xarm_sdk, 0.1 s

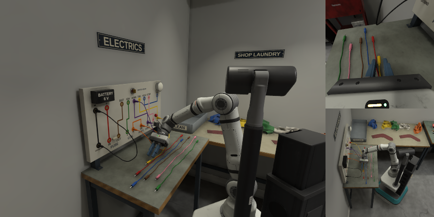R 368 341 40, -41 66 -63, 85 53 1, 21. Base. Camera -420 597 492, 90 -37 -23, -38 -93 0
arm.set_servo_cartesian([367.8, 341.1, 39.6, 179.4, -50.9, 122.5])
arm.set_gripper_position(158)
base.move(0.0, 0.0, 0.0)

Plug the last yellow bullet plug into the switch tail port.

arm.set_servo_cartesian([365.7, 345.6, 35.9, 179.3, -50.9, 122.3])
base.move(-0.1, 0.0, 0.0)
